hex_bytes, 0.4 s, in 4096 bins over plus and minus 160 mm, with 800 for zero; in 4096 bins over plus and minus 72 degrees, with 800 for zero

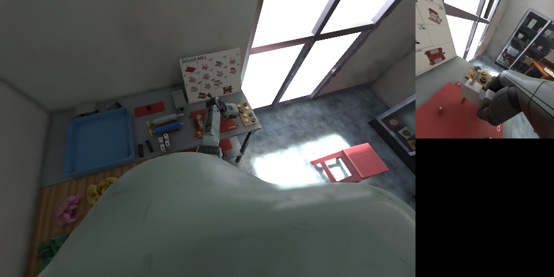R 135 893 630, -4 99 15, 95 -1 30, 10, tips 20 41 149, 31 71 150, 8 71 150, -13 48 79. Base. Camera 1751, 0 89 45, 100 0 0

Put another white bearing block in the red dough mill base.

7D87FE84A80096F803EE9800800800800800800800800800800800800800800800
